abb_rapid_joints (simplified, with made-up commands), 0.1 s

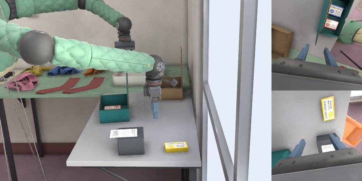R joints 83 43 -102 83 87 -73 37, 881 -302 148, -1 0 -100, 7 -100 -1, 82. L joints 90 50 -103 109 89 -73 -26, 733 211 241, -2 -10 -99, -100 -9 2, 50. Torso joints 801. Base. Camera 861 -1735 736, -4 95 -32, 100 2 -5
T_ROB_R: MoveAbsJ [83.1,43.2,-101.8,83.1,86.9,-72.7,36.9], v10, fine, tool0;
T_ROB_R: g_MoveTo 82.0;
T_ROB_L: MoveAbsJ [90.4,50.0,-103.2,109.3,89.3,-72.9,-25.9], v10, fine, tool0;
T_ROB_L: g_MoveTo 50.4;
Set_torso [800.6];
Set_base [0.0,0.0,0.0];

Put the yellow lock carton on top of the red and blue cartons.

T_ROB_R: MoveAbsJ [82.8,41.7,-101.0,75.3,88.4,-72.8,30.5], v400, fine, tool0;
T_ROB_L: MoveAbsJ [90.5,50.1,-103.2,109.3,89.3,-73.0,-25.9], v10, fine, tool0;
